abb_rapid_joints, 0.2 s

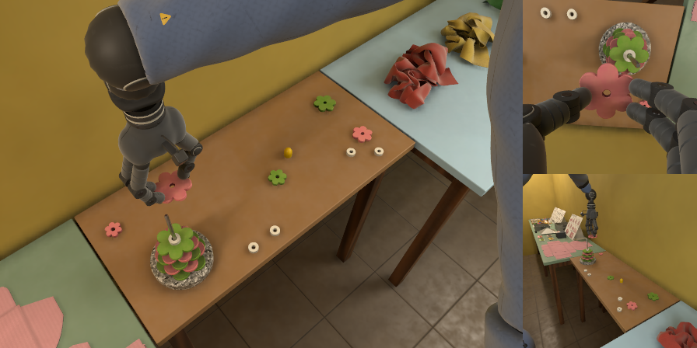R joints -11 135 2 109 -63 36 76, 609 -604 253, 0 -1 -100, 67 74 -1, 41, tips 0 -33 177, 15 31 178, -15 31 178. Torso joints 546. Base. Camera 378 -192 893, 8 -57 -82, -99 -13 0
MoveAbsJ [-10.6,134.7,2.3,109.2,-62.6,35.9,75.9], vmax, fine, tool0;
g_MoveTo 41.0;
Set_thumb [0.0,-32.5,176.6];
Set_index [15.2,30.9,178.0];
Set_middle [-15.2,31.1,178.2];
Set_torso [545.8];
Set_base [0.0,0.0,0.0];

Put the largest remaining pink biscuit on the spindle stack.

MoveAbsJ [-12.0,133.9,8.0,111.2,-65.4,36.2,80.2], vmax, fine, tool0;
g_MoveTo 26.0;
Set_thumb [0.0,-21.6,173.4];
Set_index [15.2,23.7,176.3];
Set_middle [-15.2,23.0,176.3];
